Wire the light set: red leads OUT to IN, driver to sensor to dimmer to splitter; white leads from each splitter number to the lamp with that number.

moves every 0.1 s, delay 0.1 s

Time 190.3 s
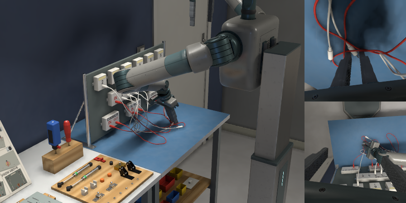C522 R561612776499600501429500429128e593568850 L530749777529593523439500579019e471657692

hold
L499501498499498501500
L499500499499491501500
L499499499499483500500
L500499500500477500500e502510491
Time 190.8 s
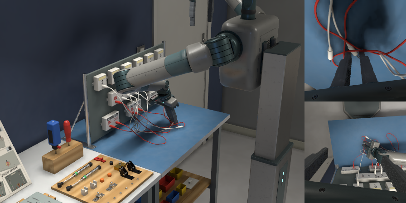C522 R561612776499600501429500429128e593568850 L530749777528593523435500576019e471657692

L500499500500475500500
L501499500500481500500
L501499500500488500500
hold
hold
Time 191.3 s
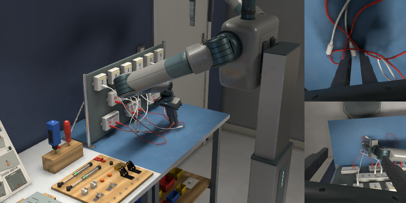C522 R561612776499600501429500429128e593568850 L529749777522593529418501558019e472661688

hold
hold
hold
L501499499500500500481
hold
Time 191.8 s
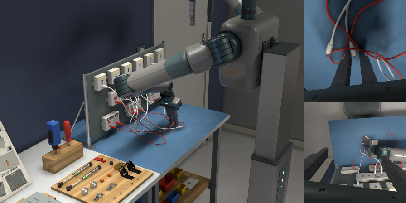C522 R561612776499600501429500429128e593568850 L529749777521593530418501557015e472661688

hold
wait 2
L504499504
L508499509
L513499515
L515500519
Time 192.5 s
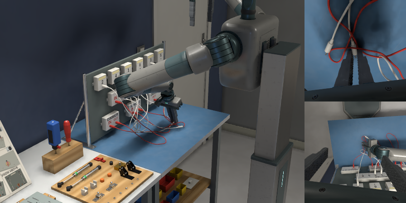C522 R561612776499600501429500429128e593568850 L531749779521593530418501557011e472662689

L515500520
L513499517
L510499511
L506499506
hold
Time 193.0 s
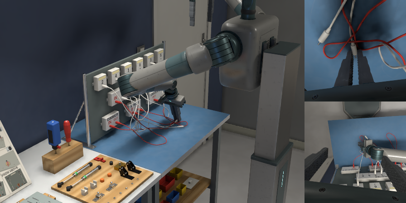C522 R561612776499600501429500429128e593568850 L535749785521593529418501557011e475663697

hold
hold
L502498499500500500510
L502497499500500500508
L501495499
L500495500
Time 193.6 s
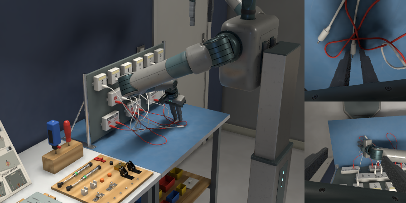C522 R561612776499600501429500429128e593568850 L536749785521593530418501557020e476664698

L500496499
hold
hold
hold
hold
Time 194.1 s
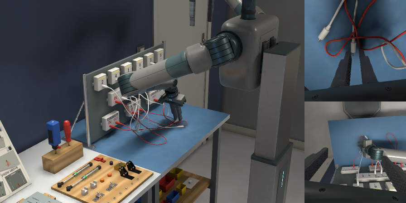C522 R561612776499600501429500429128e593568850 L535748786521593530418501557019e475663698

hold
hold
L503499498500509500500
L504500496500517500500
L504502497500516500500
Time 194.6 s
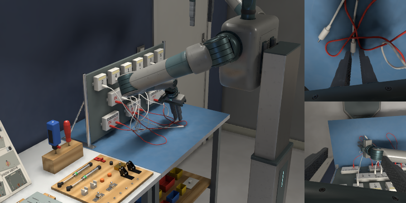C522 R561612776499600501429500429128e593568850 L536748785521593529419501558019e475663698

L504505497500511500500
L503505498
L502504499
L501502499
hold
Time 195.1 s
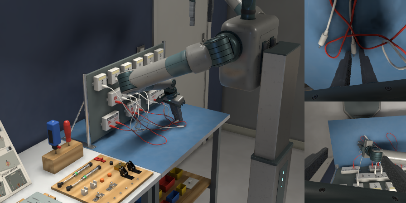C522 R561612776499600501429500429128e593568850 L537749785525593526428501569019e475661699

hold
hold
L500499499500500500481
hold
hold
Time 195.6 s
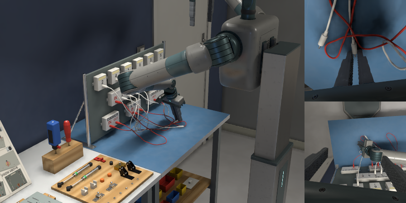C522 R561612776499600501429500429128e593568850 L536750785525593526428501569011e475661699

hold
L502499500
L506499505
L511499510
L514499513
L515499514e508501518
L511499510
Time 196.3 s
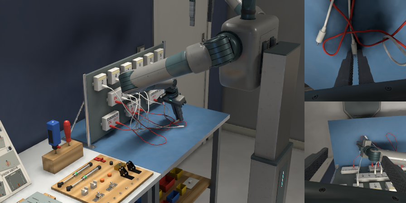C522 R561612776499600501429500429128e593568850 L539750787526593525428501569011e477662702

hold
hold
hold
L501499499
hold
